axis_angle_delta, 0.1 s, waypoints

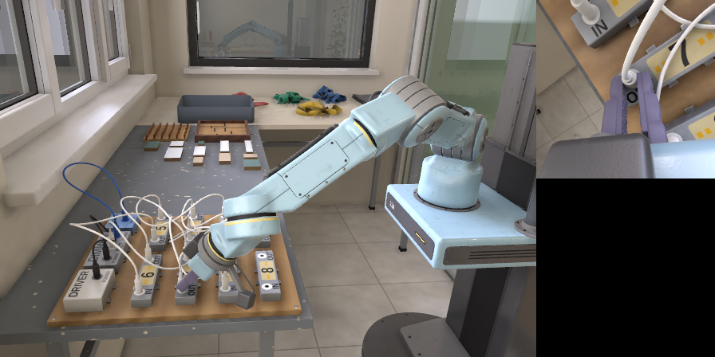R 716 337 51, 59 -23 -77, -40 -92 -3, 10. Camera 642 968 500, -10 -92 -37, -99 10 2

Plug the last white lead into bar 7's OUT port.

position: 0.0 -0.1 -0.1; rotation: 0.27 0.78 -0.56 0.2; gripper: 2.2
